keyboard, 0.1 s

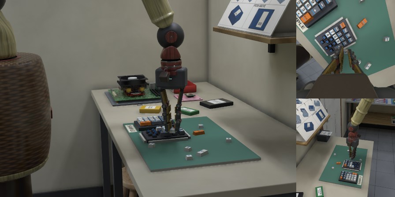R 64 416 1433, 0 100 0, 96 0 -27, 15. Base. Camera 483, -1 23 97, 100 3 0

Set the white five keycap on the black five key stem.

> a10 w15 q7 x2
